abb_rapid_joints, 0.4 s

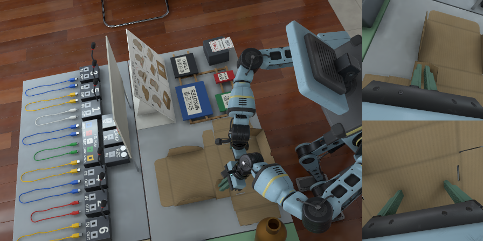R joints 131 7 -112 84 96 -69 75, 536 3 796, 9 0 -100, 0 -100 0, 104. L joints 123 34 -100 101 55 -70 75, 632 147 843, 57 0 -82, -1 -100 -1, 8. Torso joints 330. Base. Camera 773 825 2407, -2 -56 -83, -98 18 -10
T_ROB_R: MoveAbsJ [130.8,7.4,-112.2,84.5,96.2,-68.9,75.4], vmax, fine, tool0;
T_ROB_R: g_MoveTo 103.8;
T_ROB_L: MoveAbsJ [123.1,34.0,-99.6,101.1,55.0,-69.7,75.5], vmax, fine, tool0;
T_ROB_L: g_MoveTo 8.0;
Set_torso [330.2];
Set_base [0.0,0.0,0.0];

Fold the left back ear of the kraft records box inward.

T_ROB_R: MoveAbsJ [129.8,6.8,-113.0,83.9,95.5,-68.3,75.3], vmax, fine, tool0;
T_ROB_R: g_MoveTo 104.4;
T_ROB_L: MoveAbsJ [124.2,25.0,-90.5,72.3,88.1,-88.0,46.3], vmax, fine, tool0;
T_ROB_L: g_MoveTo 30.1;
Set_torso [331.2];
Set_base [0.0,-0.1,0.0];
